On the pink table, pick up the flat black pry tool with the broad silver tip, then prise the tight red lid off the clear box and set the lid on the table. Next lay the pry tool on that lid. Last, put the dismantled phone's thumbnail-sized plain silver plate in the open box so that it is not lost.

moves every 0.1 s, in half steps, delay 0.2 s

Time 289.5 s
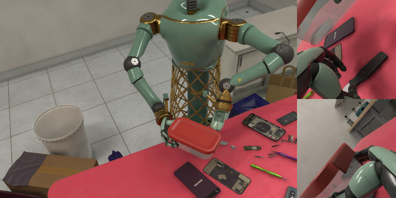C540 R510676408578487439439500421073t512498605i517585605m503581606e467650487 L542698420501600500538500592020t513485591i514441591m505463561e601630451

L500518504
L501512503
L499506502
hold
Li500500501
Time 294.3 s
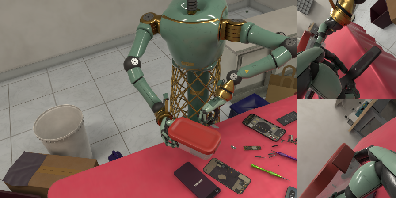C540 R510676408578487439439500421073t512498605i518585605m502581606e467650487 L538691433496597474591514538009t515476591i515447591m505462553e611628458

L481490489488536497500
L481490489488536497500
L482490492488534497500
L483488495488534497500
L486488498488534497500
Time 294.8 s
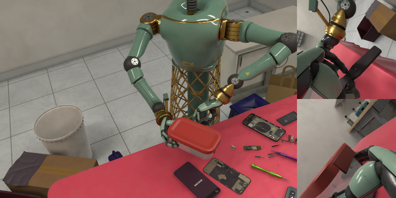C540 R510676408578487439439500421073t511498605i517586605m503581606e467650487 L532688429488593466599514503009t515476591i515447591m505462553e605621455

L486490503488534497500
L488490508488534497500
L489490510488534497500
L491490511490534498500
L492492509490532498500e458478497
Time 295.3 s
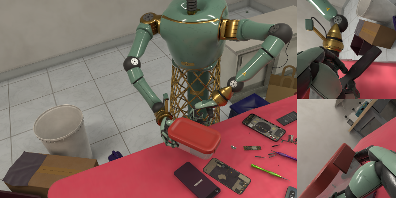C540 R510676408578487439439500421073t511498605i517586605m503581606e467650487 L528685428478590461595510469009t515476591i515447591m505462553e595611453

L492492508490528498500e460480498
L493492506492520499500
L496496505496510498500
L498500504
hold
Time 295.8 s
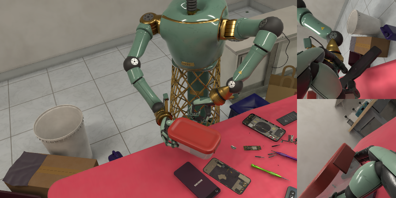C540 R510676408578487439439500421073t511498605i517586605m503581606e467650487 L525683430469586461582504444009t515476591i515447591m505462553e587605453

hold
L493492495
L487486485
L484484482
L485482485498500499500
